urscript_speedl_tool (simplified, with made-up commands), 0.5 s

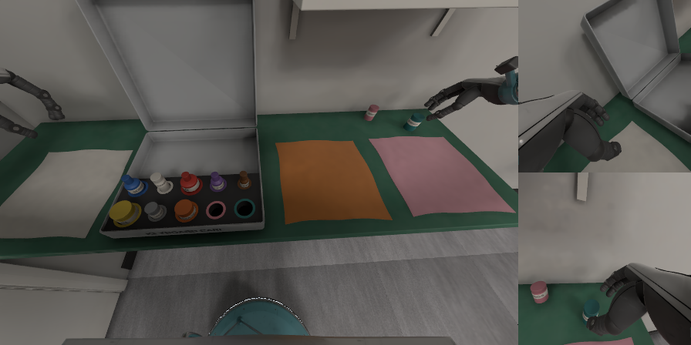R 504 300 444, -41 88 23, 47 0 88, 51, tips 15 14 124, 22 79 126, 4 80 125. L -439 222 287, 21 98 -3, -15 0 -99, 43, tips 15 -18 124, 21 -76 126, 4 -76 126. Base. Camera 374, 0 81 59, 100 0 0

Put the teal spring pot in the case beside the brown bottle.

right: speedl(in_tool([-0.001, -0.001, 0.054, 0.00, 0.00, 0.00]), a=5)
right: rq_move(120)
right: set_thumb([0.000, 0.000, 0.000])
right: set_index([0.000, 0.000, 0.000])
right: set_middle([0.000, 0.000, 0.000])
left: speedl(in_tool([0.000, 0.000, 0.000, 0.00, 0.00, 0.00]), a=5)
left: rq_move(140)
left: set_thumb([0.000, 0.000, 0.000])
left: set_index([0.000, 0.000, 0.000])
left: set_middle([0.000, 0.000, 0.000])
set_base([0.000, 0.000, 0.000])
